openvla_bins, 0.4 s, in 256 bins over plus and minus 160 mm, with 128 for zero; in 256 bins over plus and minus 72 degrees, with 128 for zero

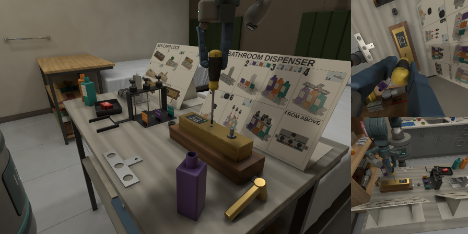R 117 -138 543, 2 92 39, 100 -2 1, 31. Camera 357, -2 -91 -40

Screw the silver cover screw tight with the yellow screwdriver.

116 126 133 126 45 92 60
